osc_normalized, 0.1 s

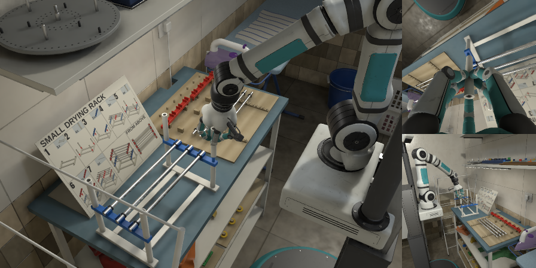R 420 124 1108, 21 -11 -97, 97 13 19, 12, tips 0 -14 145, 14 -5 146, 9 11 145, -8 11 145, -12 -4 146. Base. Camera -2 918 1921, 38 -64 -67, -86 -51 0

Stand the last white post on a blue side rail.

[0.001, -0.008, -0.008, -0.009, -0.013, 0.000, 1.00, 0.000, 0.000, 0.000, 0.000, 0.000, 0.000, 0.000, 0.000, 0.000, 0.000, 0.000, 0.000, 0.000, 0.000, 0.000, 0.000, 0.000, 0.000]
